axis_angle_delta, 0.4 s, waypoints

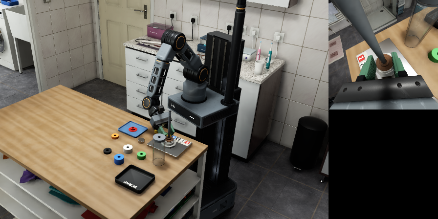R 437 219 76, 8 86 -50, 99 -10 -1, 41. Base. Camera 1338 1299 1001, -55 -68 -49, -79 62 3

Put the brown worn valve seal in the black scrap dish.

position: 0.0 0.9 -0.2; rotation: 0.29 -0.48 0.83 0.1; gripper: 1.9
base: 0.0 0.0 0.0
